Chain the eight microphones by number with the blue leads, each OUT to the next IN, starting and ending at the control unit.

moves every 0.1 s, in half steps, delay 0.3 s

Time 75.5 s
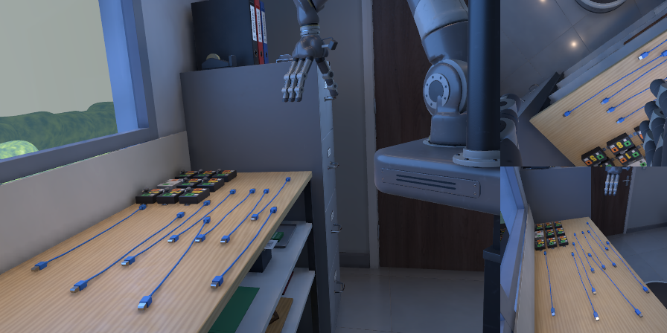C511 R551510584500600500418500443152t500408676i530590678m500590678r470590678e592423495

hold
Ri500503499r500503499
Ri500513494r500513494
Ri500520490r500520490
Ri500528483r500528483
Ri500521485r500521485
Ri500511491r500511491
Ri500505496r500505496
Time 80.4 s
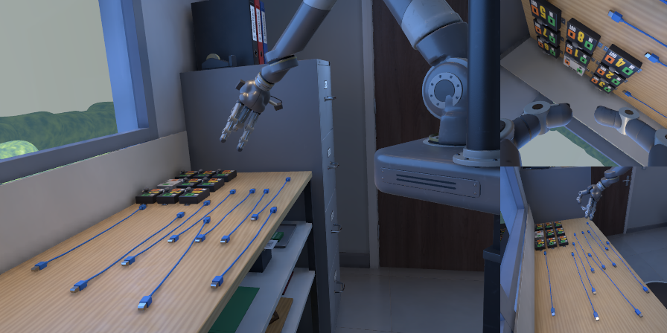C511 R483533589439569540495546411024t500475658i530625657m500522660r470625657e574429497

R538554398472494472500
R551542397472498470500
R561528398474502466500
R568512400476506464500
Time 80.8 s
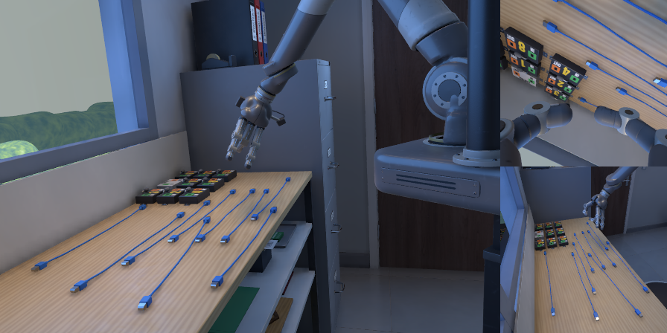C511 R487549566448583519507526404024t500475658i530625657m500522660r470625657e568428491

R574492402478510463500
R580476409482512461500
R577464417486512463500
R571460426490512467500
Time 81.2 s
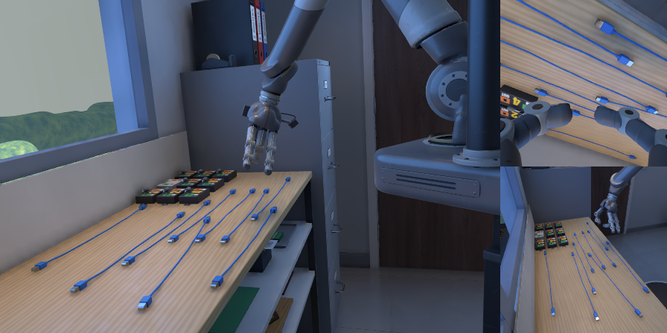C511 R503553540473596501507503400024t500475658i530625657m500522660r470625657e567424478

R554464445494512474500
R534474464495508482500
R519486481497504490500
hold
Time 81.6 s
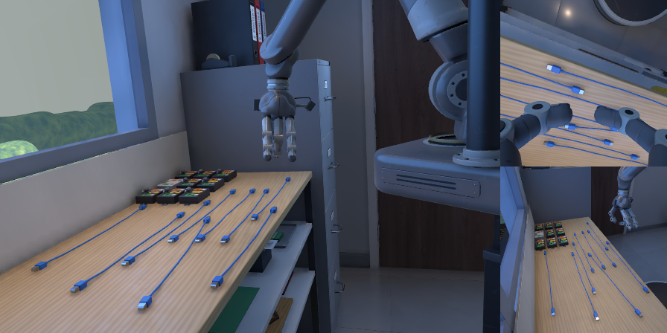C511 R518546525493600496499496400024t500475658i530625657m500522660r470625657e575419467

hold
hold
hold
B500500499
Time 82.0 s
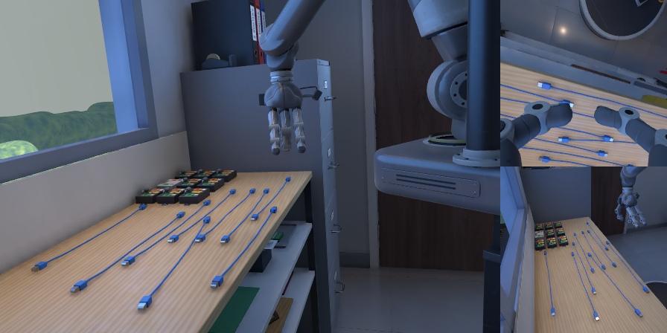C511 R521544521499600494496494400024t500475658i530625657m500522660r470625657e577418466

B501500495
B501500486
B502500476
R502500502 B503500467
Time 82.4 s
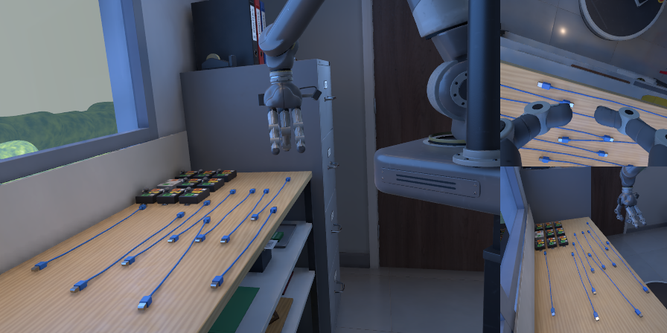C511 R522544522500600494495494400024t500475658i530625657m500522660r470625657e576418467

B504500459
R502500502 B505500451
B506500444
B506500438
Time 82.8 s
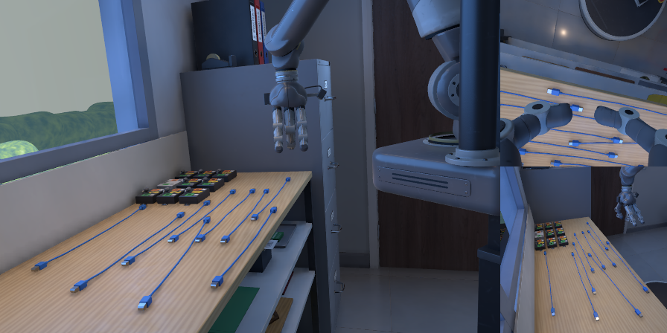C511 R529544532499600494486494401024t500475658i530625657m500522660r470625657e578418471

B506500433
B507500428
B508499424
R502500502500502500500 B508499422
